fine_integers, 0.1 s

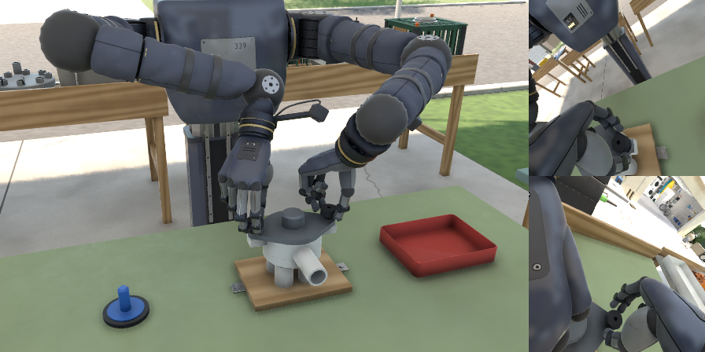R 512 -49 137, 0 0 -100, 85 -53 0, 31, tips 15 23 124, 24 70 125, 6 70 125, -10 40 66, -21 39 59. L 506 86 136, -1 -1 -100, 93 38 -1, 32, tips 15 -23 124, 24 -71 125, 7 -70 125, -10 -40 66, -21 -39 60. Base. Camera 1221 -242 558, -87 26 -42, 28 96 0
51205,-4928,13663,-27473,-15205,-77,3132,1521,2347,12411,2383,6976,12529,586,6983,12477,-967,3987,6589,-2096,3881,5917,50648,8588,13588,-17506,-26062,123,3240,1505,-2293,12398,2351,-7056,12544,665,-7010,12503,-955,-3988,6578,-2101,-3947,5988,0,0,0

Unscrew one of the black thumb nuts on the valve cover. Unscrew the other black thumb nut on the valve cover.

51097,-4937,13633,-27915,-14467,27,3133,1512,2366,12409,2369,6968,12528,584,6988,12474,-971,3995,6579,-2068,3883,5917,50677,8654,13601,-18299,-25501,-17,3260,1518,-2275,12401,2347,-7052,12545,663,-7060,12537,-959,-3978,6569,-2080,-3949,6001,-18,0,-1
